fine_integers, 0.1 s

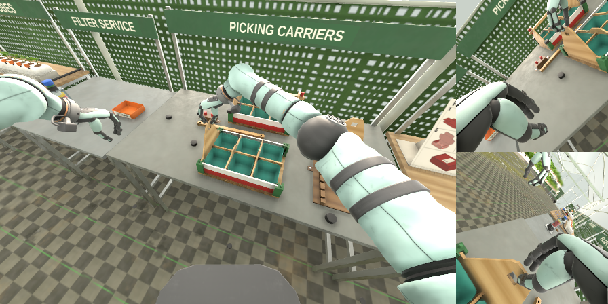R 627 77 199, 6 12 -99, 14 98 12, 15, tips 13 26 105, 18 53 105, 4 53 105. L 503 362 240, 0 0 -100, -94 34 0, 18, tips 13 -24 105, 18 -55 105, 3 -54 105. Base. Head 0 42. Camera 137 2 577, 66 0 -75, 0 -100 0
62676,7682,19902,2273,30752,1855,1483,1302,2571,10488,1807,5296,10524,378,5333,10533,50285,36161,23996,18009,-25681,33,1799,1279,-2383,10459,1782,-5452,10503,313,-5433,10474,0,0,0,-15,7336

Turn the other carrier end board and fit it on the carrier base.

62612,7727,23126,2264,30757,1861,1465,1342,2514,10484,1810,5303,10523,381,5320,10530,50263,36178,24001,18015,-25687,20,1805,1257,-2301,10451,1784,-5435,10498,315,-5438,10471,5,1,-1,-13,7336
